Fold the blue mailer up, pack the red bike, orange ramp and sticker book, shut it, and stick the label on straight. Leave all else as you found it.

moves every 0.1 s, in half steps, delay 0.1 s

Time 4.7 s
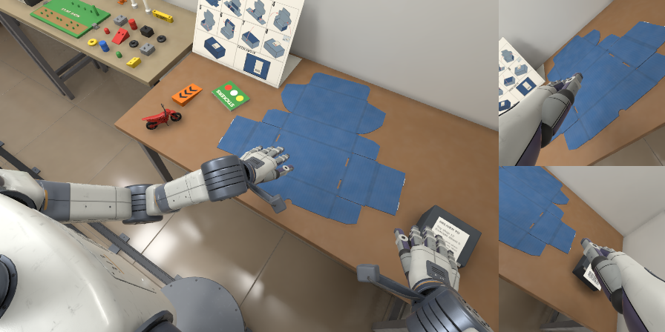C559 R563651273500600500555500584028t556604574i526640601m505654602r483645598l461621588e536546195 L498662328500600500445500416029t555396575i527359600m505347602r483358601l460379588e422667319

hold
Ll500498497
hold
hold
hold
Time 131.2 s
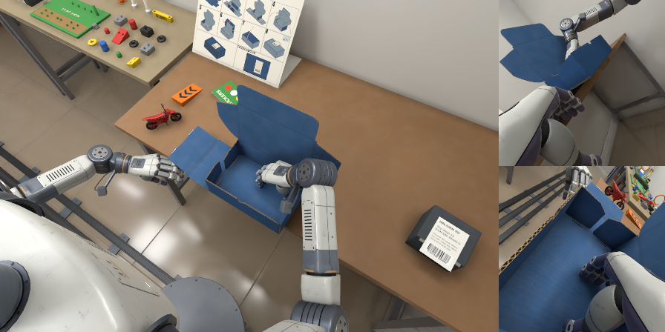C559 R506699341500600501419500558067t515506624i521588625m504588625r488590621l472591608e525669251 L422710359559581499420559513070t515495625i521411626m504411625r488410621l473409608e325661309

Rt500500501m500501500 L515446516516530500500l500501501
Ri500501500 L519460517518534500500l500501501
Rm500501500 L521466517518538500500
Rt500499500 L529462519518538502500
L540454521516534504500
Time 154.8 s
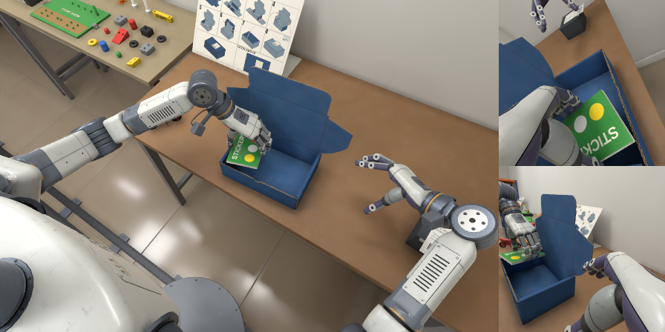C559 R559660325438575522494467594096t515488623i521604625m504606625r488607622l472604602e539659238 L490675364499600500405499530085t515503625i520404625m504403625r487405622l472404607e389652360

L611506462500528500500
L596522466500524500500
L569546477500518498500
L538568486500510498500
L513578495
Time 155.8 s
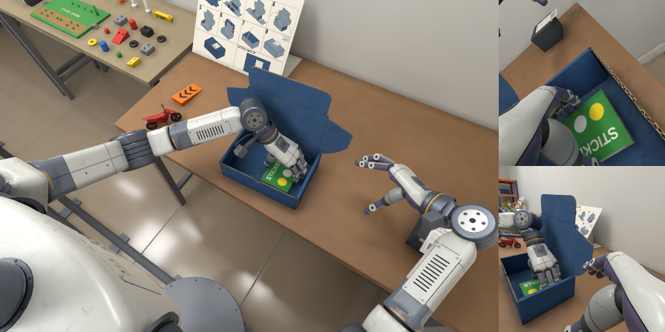C559 R559660325438575522494467594096t515488623i521604625m504606625r488607622l472604602e539659238 L513697356499600500413500549085t514503625i521404625m504403625r487405622l473405607e415653351

hold
Ll500499500
Ll499500500
hold
Lt500485501i499509501m500504500r500503500l500501500
Lt500495501i500503501m500501500r500501500l500499499
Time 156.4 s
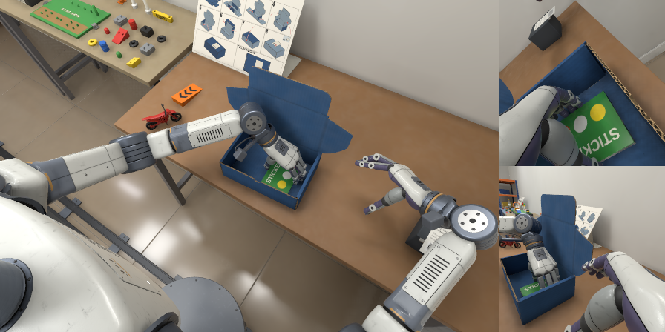C559 R559660325438575522494467594096t515488623i521604625m504606625r488607622l472604602e539659238 L513699356501600500413500549085t514503625i521404626m504403625r487404621l472407608e415655350

L500500502t500501500i500499500m500499500r500499500l500496499
Lt500503500i500497500m500497500r500497500l499493497
L500496500t500504499i500495499m500495500r500495500l499492497
L500492500t501507498i500493498m500490500r500489500l499490495
L500484500t501505499m500492500r500491500
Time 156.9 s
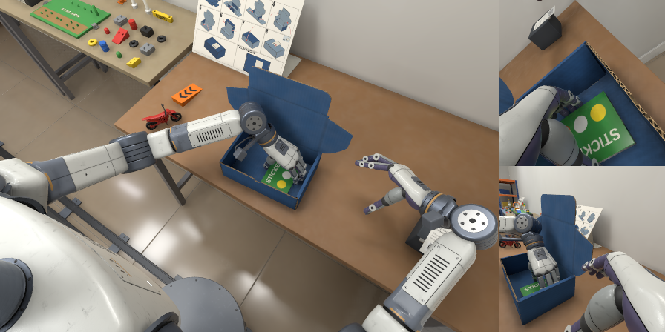C559 R559660325438575522494467594096t515488623i521604625m504606625r488607622l472604602e539659238 L513698356500600500413500549092t514507624i521400626m504400625r487401621l472403606e415654350

L500472500m500496500r500495500
L500456500t500501500
L502434500i500499500m500501500
L500418500
L500408498
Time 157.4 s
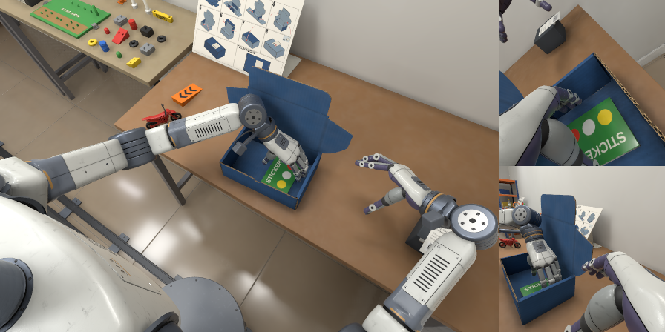C559 R559660325438575522494467594096t515488623i521604625m504606625r488607622l472604602e539659238 L513690356500600500413500549096t515512623i521395624m504393625r487393621l472396602e415652352

L498412500e504464526
L488440506500492500500
L473472510500482500500
L455494516500470500500
L446498521500462500500
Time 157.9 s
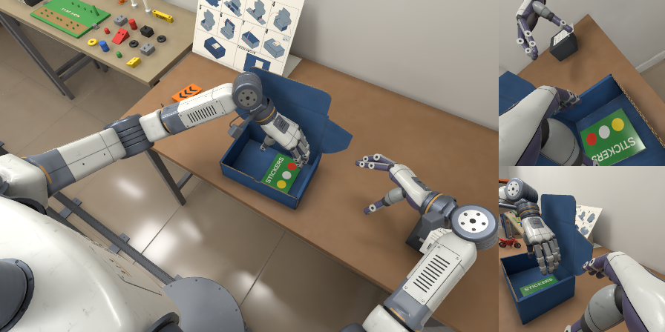C559 R559660325438575522494467594096t515488623i521604625m504606625r488607622l472604602e539659238 L511674357500600501410500544096t515512623i521394624m504393625r487393621l472396602e413647357

L440498521500458500500
L440498519498458500500
L440496521500458500500
L442496522500460500500
L442496522500460502500
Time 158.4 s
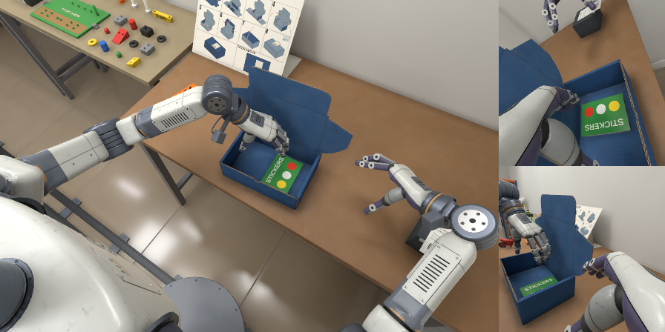C559 R559660325438575522494467594096t515488623i521604625m504606625r488607622l472604602e539659238 L497673362500600500401500512096t515512623i521394624m504393625r487393621l472396602e396652359

L440498521500458502500
L442496522500458500500
L441496524500458500500
L443496524500460500500
L443498526500458502500
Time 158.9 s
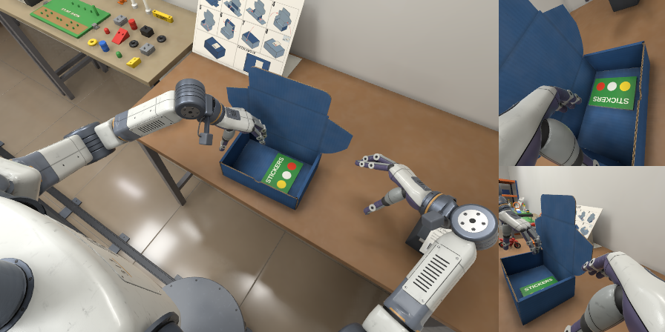C559 R559660325438575522494467594096t515488623i521604625m504606625r488607622l472604602e539659238 L483672367501600500403501477096t515512623i521394624m504393625r487393621l472396602e383655358

L448498529500458502500
L449498534500458502500
L455498537500460500500
L456500539500460500500
L460500542500458500500
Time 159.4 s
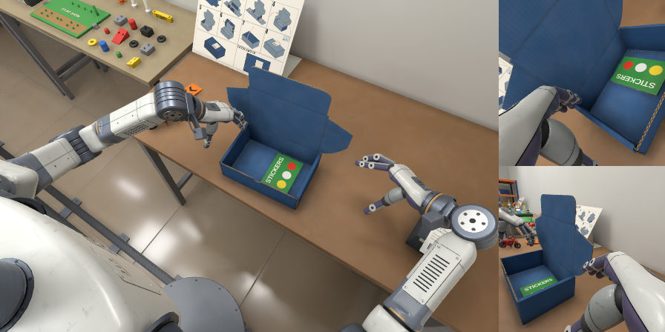C559 R559660325438575522494467594096t515488623i521604625m504606625r488607622l472604602e539659238 L470671375500600500417500445096t515512623i521394624m504393625r487393621l472396602e373656356

L461500546502458502500
L464498551502458502500
L467498554500458500500
L469500555500458500500
L469500555500458500500
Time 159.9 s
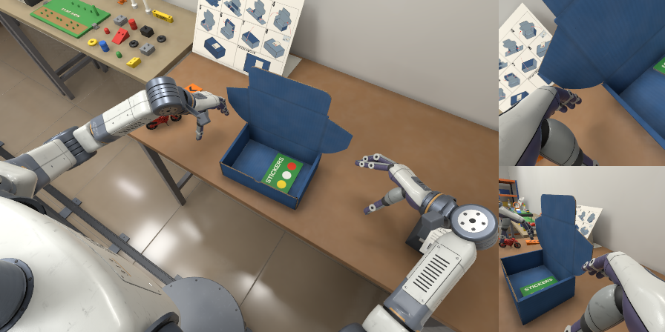C559 R559660325438575522494467594096t515488623i521604625m504606625r488607622l472604602e539659238 L460671386500600500441500419096t515512623i521394624m504393625r487393621l472396602e370656356

L469500555502460500500
L469500555502458500500
L469500555500458500500
L467500554500458500500
L467500556500458502500
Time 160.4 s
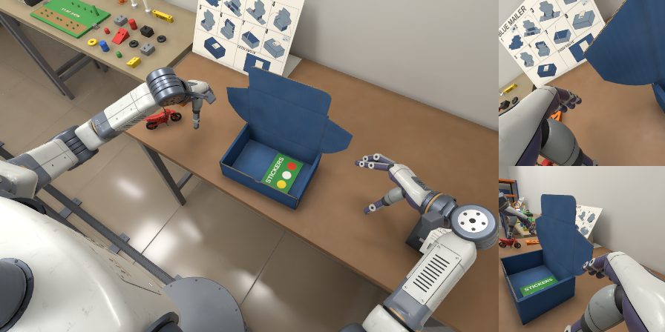C559 R559660325438575522494467594096t515488623i521604625m504606625r488607622l472604602e539659238 L453671399500600500472500404096t515512623i521394624m504393625r487393621l472396602e372656356

L467500556502458502500
L469498555500458500500
L469500555500458500500
L469500555500458500500
L467500556502458500500e518484512
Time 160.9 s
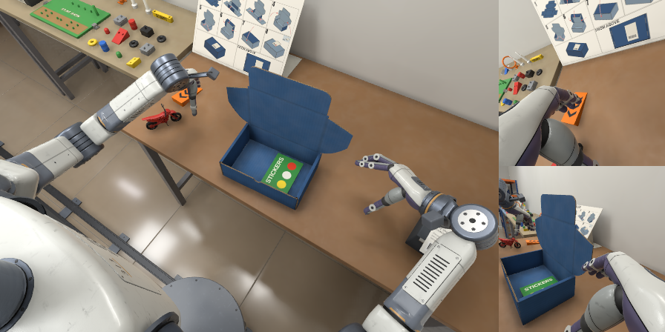C559 R559660325438575522494467594096t515488623i521604625m504606625r488607622l472604602e539659238 L445671413500600499508499400096t515512623i521394624m504393625r487393621l472396602e376655358

L469500555502458500500
L467502554502458502500
L469504555500458500500
L469508555500458500500
L469516555500460500500
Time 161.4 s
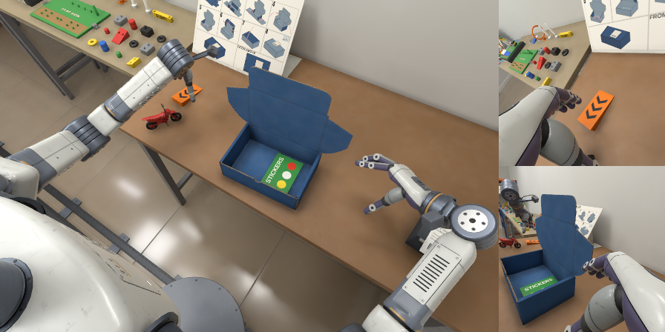C559 R559660325438575522494467594096t515488623i521604625m504606625r488607622l472604602e539659238 L437671426500600500542500409096t515512623i521394624m504393625r487393621l472396602e382651361

L467522554502460500500
L467530554502458500500
L470534551502458500500
L473532545500464502500
L482524535500474500500
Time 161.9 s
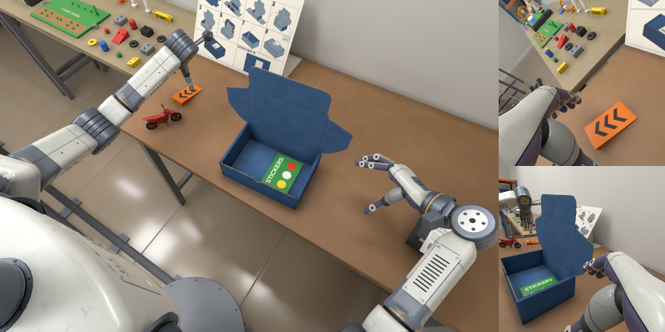C559 R559660325438575522494467594096t515488623i521604625m504606625r488607622l472604602e539659238 L430677439500600500571500429096t515512623i521394624m504393625r487393621l472396602e390647363

L489512520502486500500
L496506507502494500500
hold
L500500500
hold
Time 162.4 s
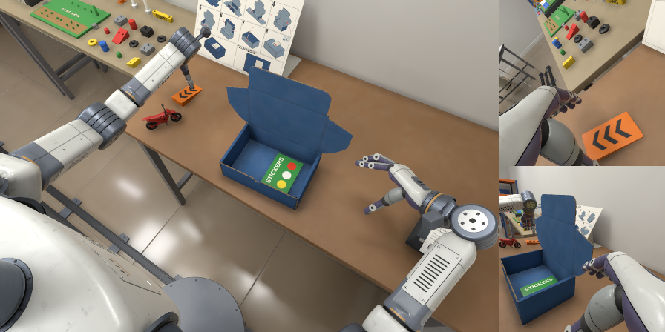C559 R559660325438575522494467594096t515488623i521604625m504606625r488607622l472604602e539659238 L427680444500600500579500438096t515512623i521394624m504393625r487393621l472396602e395644364

L498508500t500496501i500510501m500505500r500506500l500503502
L498522500
L498540500t500495501i500508501m500505500r500506500
L500556500t500493500i500506500m500506500r500506500l501503502
L498564500t500494500i500507500r500506500l501504502
L498560500t500495500m500505500r500506500
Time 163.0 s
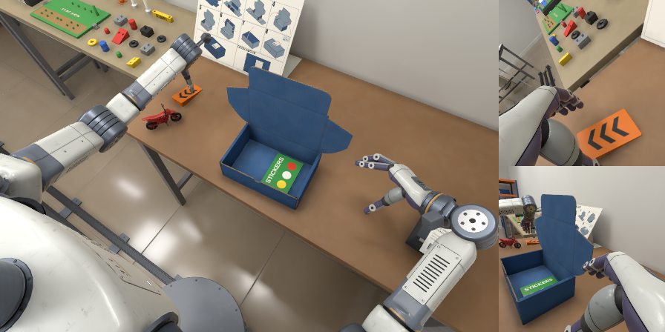C559 R559660325438575522494467594096t515488623i521604625m504606625r488607622l472604602e539659238 L427687444500600500579500438089t515506624i521405625m504400625r487400621l472399604e395646363

L498550500t500494500i500506500m500505500r500506500
L500540500t500494500i500507500m500505500r500506500l500503502
L500528500t500494500m500505500r500506500l500504502
L500514500t500494500i500506500m500505500r500506500
L500504500500498500500t500494500i500506500m500505500r500506500
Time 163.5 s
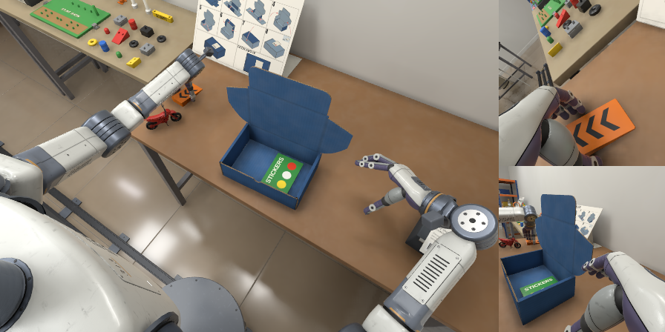C559 R559660325438575522494467594096t515488623i521604625m504606625r488607622l472604602e539659238 L427698444500600500579500438070t515497624i521416625m504408625r487410621l473405607e396649361

Lt500495500i500506500m500505500r500506500l500504501
Lt500495500i500505500m500505500r500505500l500504502
Lt500495500i500505500m500505500r500505500l500504501
Lt500499500i500500501m500505500r500505500l500507501
Li500499500m500505500r500505500
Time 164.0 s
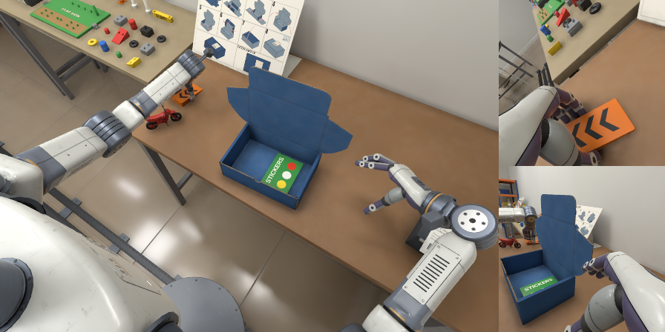C559 R559660325438575522494467594096t515488623i521604625m504606625r488607622l472604602e539659238 L426699444500600500579500439056t515490624i521423625m504415625r488419621l473410609e397649361

Lm500505500r500505500l500505500
Lm500505500r500505500l500504500
Lm500505500r500499500l500504500
Lm500505500l499504500
Lt500499500m500505500l499504500
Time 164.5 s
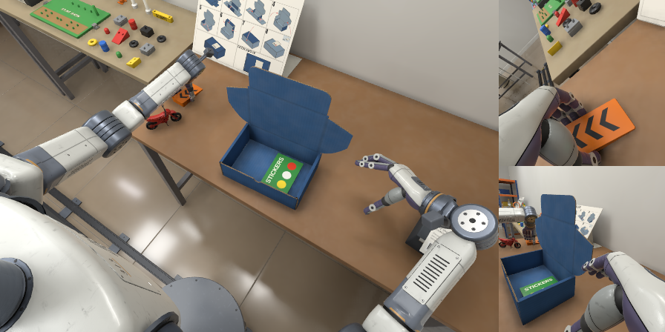C559 R559660325438575522494467594096t515488623i521604625m504606625r488607622l472604602e539659238 L427699444500600500579500439054t515491624i521422625m504423625r487424621l473419609e397649361

Lt500492500i500503500m500501500r500501500l500505500
Lt500485499i500506499m500501499l500504500
Lt501479498i500509499m500503499r500502500
Lt500482498m500506498r500502500
Lt500482498i499510499m500508499l500503500
L500490500i499511499r500503500
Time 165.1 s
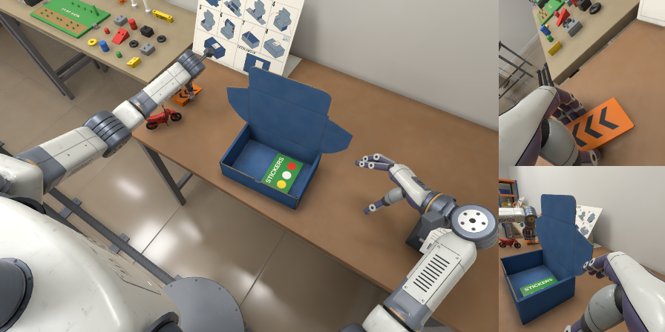C559 R559660325438575522494467594096t515488623i521604625m504606625r488607622l472604602e539659238 L427699444500600500579500439050t516488624i521423625m504423625r487423621l472425609e397649361

L500472500l500502500
L500448500m500507498e483488511
L500426500
L500412498500502500500
L503408495500504500500
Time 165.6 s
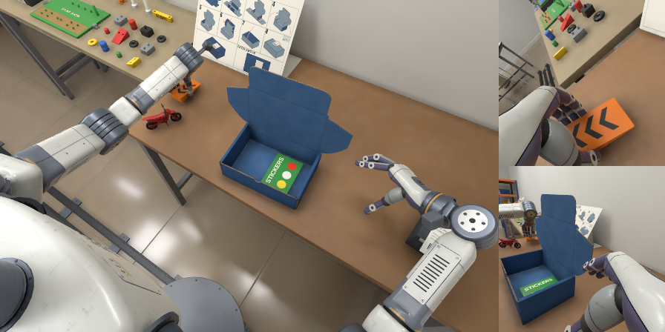C559 R559660325438575522494467594096t515488623i521604625m504606625r488607622l472604602e539659238 L426690444500600500579500439050t516489624i521424626m504424625r487424622l472427609e395647363

L510418484500512500500
L520434466500526500500
L528458451500538500500
L531478445500542500500
L533494444498542500500
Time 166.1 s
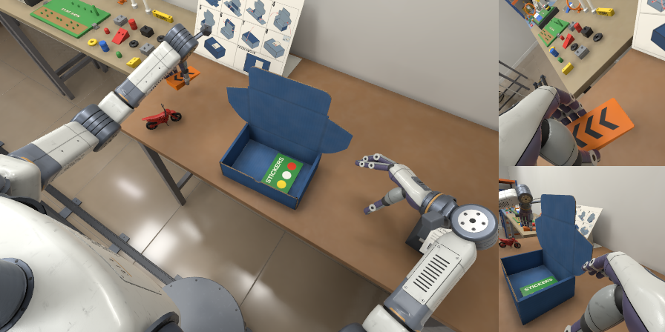C559 R559660325438575522494467594096t515488623i521604625m504606625r488607622l472604602e539659238 L430673438500600501569501428050t516489624i521424626m504424625r487424622l472427609e389647364

L533500444498542502500
L533502444498544502500t499481497i500509498r500502500e464518488
L533500446500544500500
L526500457500534500500
L514500474498518500500
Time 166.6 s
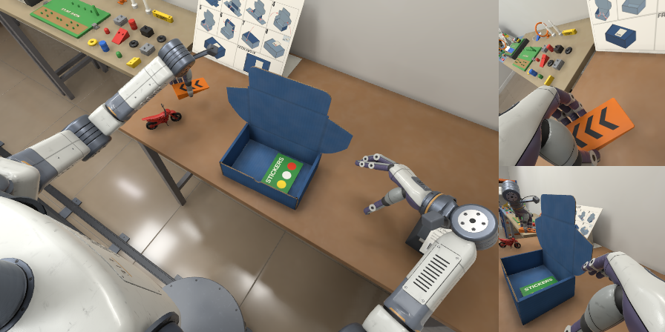C559 R559660325438575522494467594096t515488623i521604625m504606625r488607622l472604602e539659238 L438672425499600501539501408050t516489624i521424625m504424625r487424622l472427609e381652360

L504500493
hold
hold
L513500480500516498500
L526500459500532500500
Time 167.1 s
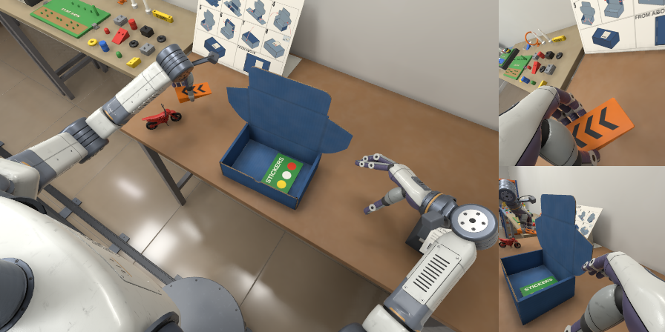C559 R559660325438575522494467594096t515488623i521604625m504606625r488607622l472604602e539659238 L440672421499600500531500405050t516489624i521424625m504424625r487424622l472427609e379653359

L533500444500542500500
L533498444500542500500
L534500442500544500500
L533500444500544500500
L531502444498544500500
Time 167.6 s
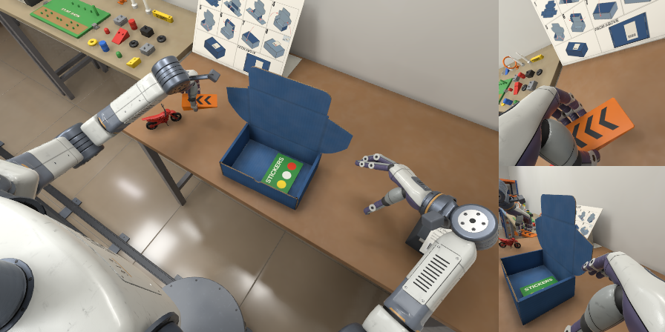C559 R559660325438575522494467594096t515488623i521604625m504606625r488607622l472604602e539659238 L447672410499600500500500400050t516489624i521424625m504424625r487424622l472427609e375656357

L533500444498542500500
L533500444498542500500e484500496
L533500444500542500500t498481498i500509499r501503499
L531500445500542500500
L533500444500544498500
